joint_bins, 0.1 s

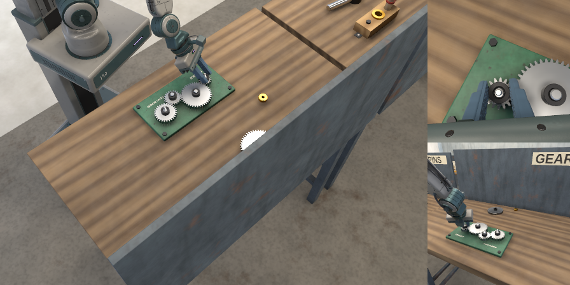R joints -57 29 -56 138 116 28 69, 506 80 53, 54 14 -83, 24 -97 -1, 27. Torso joints 504. Camera 1015 -685 1132, -27 44 -85, 85 53 0

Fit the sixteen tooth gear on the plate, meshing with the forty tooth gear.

128 128 128 128 129 128 127 98 128
